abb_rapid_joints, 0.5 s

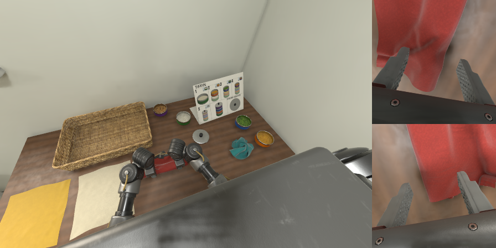R joints 3 -7 -19 95 -39 -100 -33, 391 -66 59, 5 0 -100, 100 2 5, 62. L joints 2 -5 -19 97 -30 -100 -41, 395 85 60, 5 0 -100, -100 -1 -5, 66. Torso joints 929. Base. Camera 120 -23 816, 56 -19 -81, -32 -95 0
T_ROB_R: MoveAbsJ [3.1,-6.6,-18.9,95.1,-39.4,-99.9,-33.2], vmax, fine, tool0;
T_ROB_R: g_MoveTo 61.7;
T_ROB_L: MoveAbsJ [2.3,-5.1,-18.6,97.1,-30.4,-99.5,-40.9], vmax, fine, tool0;
T_ROB_L: g_MoveTo 65.7;
Set_torso [929.1];
Set_base [0.0,0.0,0.0];

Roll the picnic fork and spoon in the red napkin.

T_ROB_R: MoveAbsJ [5.6,-7.3,-17.8,88.7,-38.8,-98.4,-34.3], vmax, fine, tool0;
T_ROB_R: g_MoveTo 65.7;
T_ROB_L: MoveAbsJ [4.8,-5.8,-17.8,90.6,-29.8,-98.3,-41.6], vmax, fine, tool0;
